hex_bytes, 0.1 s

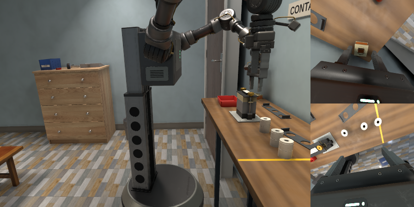R 328 96 671, 0 100 0, -22 0 -97, 110. L 581 272 1209, 0 100 0, -24 0 97, 58. Base. Camera 1160, -1 27 96, 100 5 0

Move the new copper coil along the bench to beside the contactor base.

8008008008008008000007E87F582C80080080078E800800800
